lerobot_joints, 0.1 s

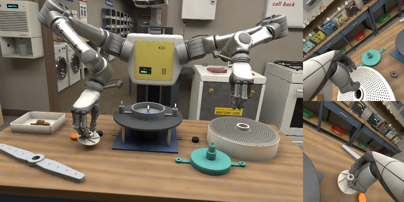R joints 106 55 -113 99 -112 58 -83, 661 -201 882, 0 0 -100, 94 -35 0, 17, tips 15 30 134, 25 65 135, 6 62 135, -11 44 69. L joints 101 92 -105 134 61 -55 76, 581 324 994, 0 0 -100, -100 0 0, 39, tips 14 -23 134, 26 -78 135, 7 -78 135, -11 -43 71. Torso joints 631. Base. Camera 1382 57 1245, -95 -5 -31, -6 100 4
{"right_j1.pos": 105.7, "right_j2.pos": 54.5, "right_j3.pos": -113.2, "right_j4.pos": 99.2, "right_j5.pos": -112.5, "right_j6.pos": 57.8, "right_j7.pos": -82.8, "right_grip.pos": 16, "right_thumb_x.pos": 15.3, "right_thumb_y.pos": 30.4, "right_thumb_z.pos": 133.6, "right_index_x.pos": 25.4, "right_index_y.pos": 65.3, "right_index_z.pos": 134.8, "right_middle_x.pos": 6.4, "right_middle_y.pos": 61.7, "right_middle_z.pos": 134.8, "right_ring_x.pos": -10.9, "right_ring_y.pos": 43.5, "right_ring_z.pos": 69.4, "left_j1.pos": 101.2, "left_j2.pos": 91.5, "left_j3.pos": -104.5, "left_j4.pos": 134.1, "left_j5.pos": 60.5, "left_j6.pos": -55.3, "left_j7.pos": 75.7, "left_grip.pos": 37, "left_thumb_x.pos": 14.1, "left_thumb_y.pos": -23.2, "left_thumb_z.pos": 134.0, "left_index_x.pos": 25.6, "left_index_y.pos": -78.3, "left_index_z.pos": 135.2, "left_middle_x.pos": 6.7, "left_middle_y.pos": -78.2, "left_middle_z.pos": 135.3, "left_ring_x.pos": -10.7, "left_ring_y.pos": -43.4, "left_ring_z.pos": 71.3, "t1.pos": 630.9, "forward.pos": 0.0, "left.pos": 0.0, "turn_left.pos": 0.0}

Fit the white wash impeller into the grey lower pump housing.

{"right_j1.pos": 110.1, "right_j2.pos": 56.0, "right_j3.pos": -112.6, "right_j4.pos": 100.4, "right_j5.pos": -108.0, "right_j6.pos": 59.4, "right_j7.pos": -86.4, "right_grip.pos": 2, "right_thumb_x.pos": 15.3, "right_thumb_y.pos": 37.8, "right_thumb_z.pos": 132.1, "right_index_x.pos": 24.9, "right_index_y.pos": 60.8, "right_index_z.pos": 134.3, "right_middle_x.pos": 6.4, "right_middle_y.pos": 57.2, "right_middle_z.pos": 133.4, "right_ring_x.pos": -10.9, "right_ring_y.pos": 43.5, "right_ring_z.pos": 66.6, "left_j1.pos": 101.0, "left_j2.pos": 91.5, "left_j3.pos": -104.6, "left_j4.pos": 134.1, "left_j5.pos": 60.2, "left_j6.pos": -55.2, "left_j7.pos": 75.9, "left_grip.pos": 38, "left_thumb_x.pos": 13.7, "left_thumb_y.pos": -23.6, "left_thumb_z.pos": 134.0, "left_index_x.pos": 25.6, "left_index_y.pos": -78.3, "left_index_z.pos": 135.2, "left_middle_x.pos": 6.7, "left_middle_y.pos": -78.1, "left_middle_z.pos": 135.3, "left_ring_x.pos": -10.3, "left_ring_y.pos": -43.0, "left_ring_z.pos": 71.3, "t1.pos": 632.3, "forward.pos": 0.0, "left.pos": 0.0, "turn_left.pos": 0.0}
